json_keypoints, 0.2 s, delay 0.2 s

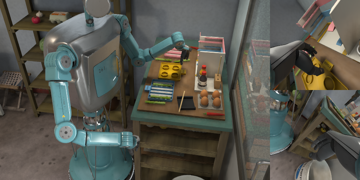R 351 -117 683, 0 0 -100, -10 100 0, 19, tips 15 30 124, 24 64 125, 6 64 126. L 351 557 898, 0 0 -100, 2 -100 0, 60, tips 15 -9 124, 23 -84 126, 7 -84 126. Base. Camera 891 -976 1836, -42 69 -59, 87 50 -3
{"right": {"points": [350.2, -117.7, 803.4, 352.5, -136.8, 683.4, 348.7, -97.9, 683.5], "thumb": [14.6, 29.9, 124.2], "index": [24.0, 63.9, 125.5], "middle": [6.2, 64.2, 125.6]}, "left": {"points": [350.7, 557.0, 1017.9, 351.5, 516.7, 898.0, 350.2, 596.6, 897.8], "thumb": [15.1, -9.3, 124.5], "index": [23.4, -84.2, 125.6], "middle": [6.6, -84.3, 125.6]}, "base": [0.0, 0.0, 0.000]}

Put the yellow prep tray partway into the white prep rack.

{"right": {"points": [350.0, -117.6, 803.4, 352.3, -136.8, 683.4, 348.5, -97.7, 683.5], "thumb": [14.7, 29.5, 124.4], "index": [24.0, 63.7, 125.4], "middle": [6.1, 64.2, 125.6]}, "left": {"points": [355.9, 556.5, 955.5, 368.6, 518.6, 835.5, 341.9, 594.2, 835.6], "thumb": [15.6, -9.9, 124.4], "index": [23.4, -84.3, 125.6], "middle": [6.6, -84.5, 125.7]}}
